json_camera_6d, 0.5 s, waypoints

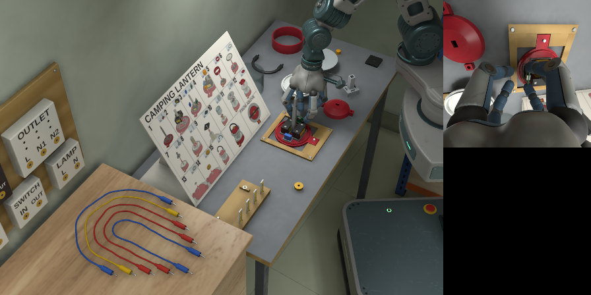R 245 -110 1909, -5 77 63, -97 10 -21, 36, tips 0 -22 157, 35 0 158, 0 33 158, -22 0 158. Base. Camera 1370, -3 -68 -73
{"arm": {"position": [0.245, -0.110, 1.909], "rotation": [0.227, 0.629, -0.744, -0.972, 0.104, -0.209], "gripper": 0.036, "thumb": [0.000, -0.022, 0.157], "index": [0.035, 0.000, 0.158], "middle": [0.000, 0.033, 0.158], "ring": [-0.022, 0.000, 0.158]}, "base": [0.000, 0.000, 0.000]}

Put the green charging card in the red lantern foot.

{"arm": {"position": [0.243, -0.109, 1.912], "rotation": [0.254, 0.614, -0.748, -0.965, 0.109, -0.238], "gripper": 0.022, "thumb": [0.000, -0.022, 0.157], "index": [0.029, 0.000, 0.156], "middle": [0.000, 0.027, 0.156], "ring": [-0.023, 0.000, 0.158]}, "base": [0.000, 0.000, 0.000]}
